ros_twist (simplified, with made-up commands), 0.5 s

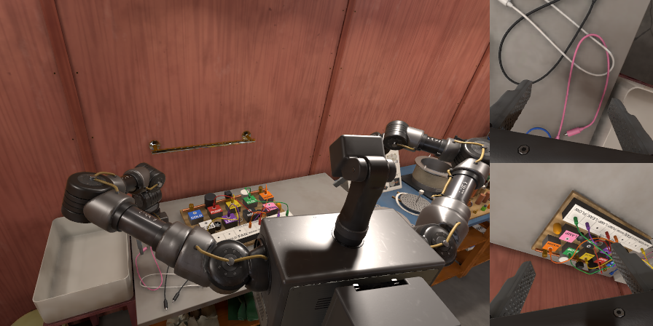R 526 -262 312, 23 47 -85, -89 45 0, 90. L 415 470 122, -17 -6 -98, -31 95 0, 90. Camera -329 333 922, 84 -19 -51, -18 -98 7

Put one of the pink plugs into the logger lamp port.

right_twist: {linear: {x: 0.000, y: 0.000, z: 0.000}, angular: {x: 0.00, y: 0.00, z: 0.00}}
right_gripper: {position: 0.090}
left_twist: {linear: {x: 0.024, y: 0.009, z: -0.127}, angular: {x: 0.11, y: -0.31, z: 0.08}}
left_gripper: {position: 0.037}
